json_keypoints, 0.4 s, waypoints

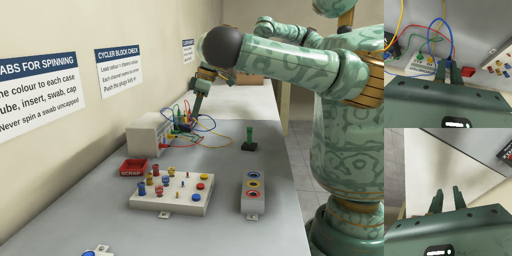R 413 -378 222, 29 -29 -91, 72 70 1, 25. L 539 71 146, 31 9 -95, -22 98 2, 12. Base. Camera 246 925 397, 32 -89 -32, -94 -32 -5
{"right": {"points": [378.0, -343.0, 332.0, 396.4, -393.2, 222.3, 428.6, -361.9, 222.5]}, "left": {"points": [501.9, 60.4, 259.9, 535.7, 86.4, 146.6, 542.6, 55.2, 146.0]}, "base": [0.0, 0.0, 0.000]}

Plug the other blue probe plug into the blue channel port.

{"right": {"points": [377.7, -343.0, 332.0, 396.2, -393.3, 222.3, 428.3, -361.9, 222.5]}, "left": {"points": [554.6, 62.0, 173.6, 595.5, 78.4, 61.5, 597.6, 58.5, 61.2]}, "base": [0.1, 0.0, 0.000]}
